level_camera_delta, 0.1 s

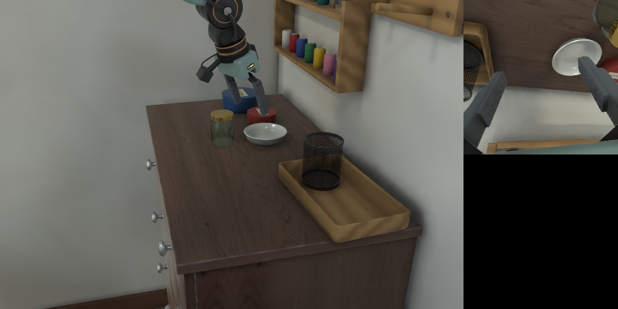R 35 342 973, 27 94 22, -62 -1 78, 80. Camera 487, -1 43 90, 100 1 0

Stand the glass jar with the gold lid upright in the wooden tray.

R446517551500494500500
